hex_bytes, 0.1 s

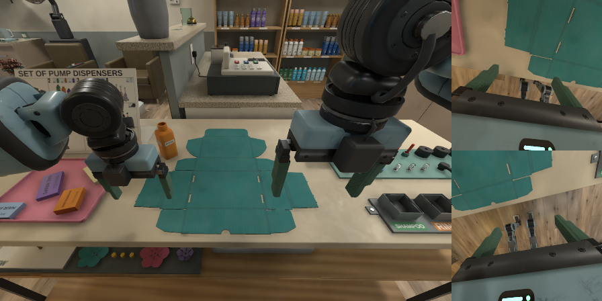R 140 216 179, 0 100 0, 100 0 0, 110. L -187 321 252, 3 100 3, 100 -3 -1, 110. Base. Camera 1224, 0 62 78, 100 0 0

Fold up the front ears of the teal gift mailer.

8008008008008008000007F57F880B8127E17F1000800800800
